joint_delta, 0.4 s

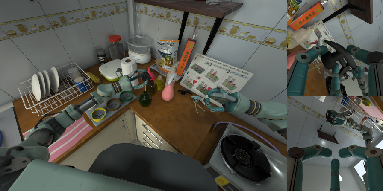R joints 26 58 -29 100 -49 64 -12, 472 -203 301, 20 98 0, -98 20 -2, 16, tips 0 -16 132, 14 8 132, -14 8 133. L joints 31 41 -41 99 -43 19 -93, 591 109 270, 60 -79 12, -6 11 99, 45, tips 0 36 149, 25 -12 151, -25 -13 151. Torso joints 499. Base. Head 11 49. Camera 102 14 671, 64 13 -75, 19 -98 0

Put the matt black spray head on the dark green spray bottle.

R500500500500500500500501t500500500i500500500m499500500 L487487505481494515481485t500500500i494501499m507501499 B500500500
